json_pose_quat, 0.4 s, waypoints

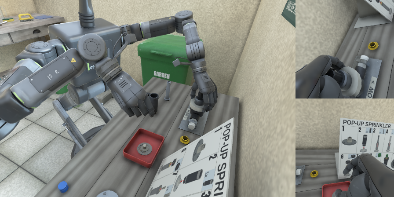R 515 -135 191, 11 41 -90, 97 -26 0, 24, tips 15 20 124, 16 74 125, 7 44 74, -10 40 66, -22 39 59. L 577 150 80, -1 1 -100, -90 43 1, 68, tips 16 -7 125, 21 -90 125, 3 -89 125, -12 -83 122, -28 -85 109. Base. Camera 769 -434 511, -52 63 -58, 76 65 2
{"right": {"position": [0.515, -0.135, 0.191], "rotation": [0.132, -0.774, -0.595, -0.174], "gripper": 0.024, "thumb": [0.015, 0.020, 0.124], "index": [0.016, 0.074, 0.125], "middle": [0.007, 0.044, 0.074], "ring": [-0.010, 0.040, 0.066], "little": [-0.022, 0.039, 0.059]}, "left": {"position": [0.577, 0.150, 0.080], "rotation": [0.002, 0.532, -0.847, -0.005], "gripper": 0.068, "thumb": [0.016, -0.007, 0.125], "index": [0.021, -0.090, 0.125], "middle": [0.003, -0.089, 0.125], "ring": [-0.012, -0.083, 0.122], "little": [-0.028, -0.085, 0.109]}, "base": [0.000, 0.000, 0.000]}

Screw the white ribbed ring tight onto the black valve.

{"right": {"index": [0.016, 0.073, 0.125], "little": [-0.021, 0.039, 0.059]}, "left": {"position": [0.578, 0.150, 0.081], "rotation": [0.003, 0.245, -0.970, 0.001], "gripper": 0.053, "thumb": [0.016, -0.050, 0.115], "index": [0.020, -0.064, 0.122], "middle": [0.004, -0.074, 0.123], "ring": [-0.013, -0.083, 0.122]}}
